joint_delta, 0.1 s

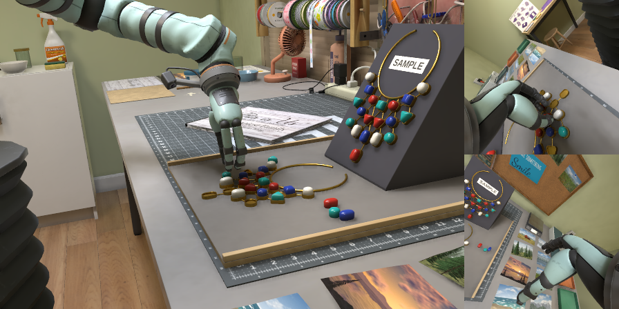R joints 124 34 -89 104 -129 93 -109, 464 56 325, 0 0 -100, 100 0 0, 81, tips 13 -10 103, 18 89 104, 3 90 105. L joints 16 75 -28 111 109 -55 -31, 395 302 54, 0 0 -100, -41 91 -1, 17, tips 12 -25 105, 18 -54 105, 3 -54 105. Torso joints 232. Camera 485 -395 286, -11 95 -30, 99 10 -7

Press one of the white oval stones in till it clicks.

L501499499499498500502499t500500500i500500500m500501500
